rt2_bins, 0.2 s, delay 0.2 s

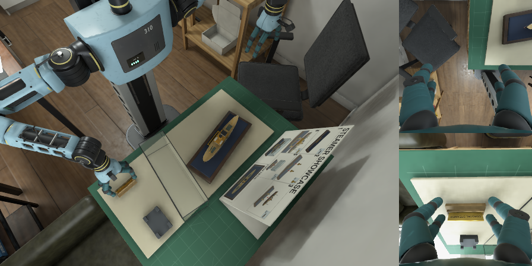R 350 -356 855, 28 0 -96, 0 100 0, 79, tips 18 -48 131, 19 48 131, -19 48 131, -19 -48 132. L 378 365 1084, 0 0 -100, 0 -100 0, 112, tips 19 66 131, 19 -66 131, -19 -66 131, -19 66 131. Base. Camera 702 -278 1687, -32 30 -90, 69 72 0

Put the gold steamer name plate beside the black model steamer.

0 128 128 128 128 128 128 125 128 127 128 128 128 128 128 128 128 128 127 128 128 128 128 128 128 128 0 128 128 128 128 128 128 128 128 128 128 128 128 128 128 128
